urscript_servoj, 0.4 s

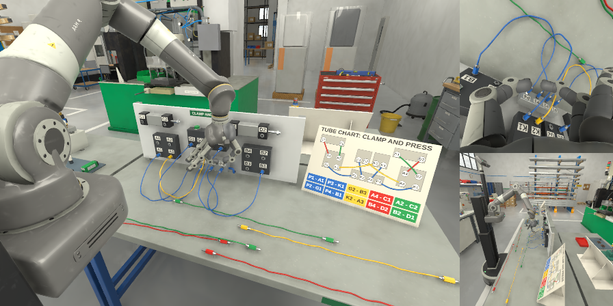R joints -15 51 -47 106 -108 -55 17, 582 -175 960, 8 5 -100, -41 91 1, 14, tips 0 -20 158, 30 122 160, 0 17 160, -30 122 159. Torso joints 875. Base. Camera -166 -378 1392, 87 19 -45, 21 -98 -2
servoj([-0.2674, 0.8831, -0.8177, 1.8476, -1.8775, -0.9556, 0.2987])
rq_move(231)
set_thumb([0.000, -0.020, 0.158])
set_index([0.030, 0.122, 0.160])
set_middle([0.000, 0.017, 0.160])
set_ring([-0.030, 0.122, 0.159])
set_torso([0.875])
set_base([0.000, 0.000, 0.0000])

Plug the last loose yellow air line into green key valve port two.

servoj([-0.1360, 0.9061, -0.7646, 1.8833, -1.9326, -0.9304, -0.3078])
set_index([0.030, 0.126, 0.156])
set_middle([0.000, 0.018, 0.160])
set_ring([-0.030, 0.126, 0.156])
set_base([0.000, 0.000, 0.0003])
